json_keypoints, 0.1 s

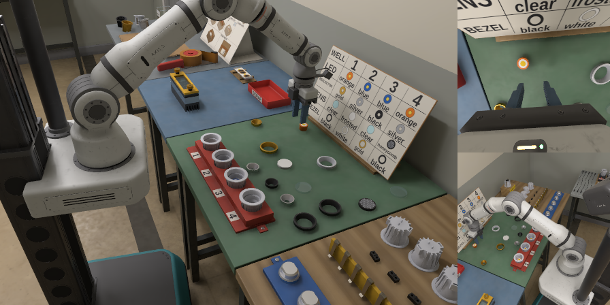R 694 154 75, 0 0 -100, 19 -98 0, 40. Base. Camera 208 -900 727, 18 80 -58, 98 -22 1
{"arm": {"points": [694.4, 154.4, 195.3, 688.6, 183.8, 75.3, 700.1, 124.5, 75.4]}, "base": [0.0, 0.0, 0.000]}

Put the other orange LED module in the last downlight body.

{"arm": {"points": [722.4, 178.2, 179.8, 717.4, 208.0, 59.8, 728.8, 148.7, 59.8]}}
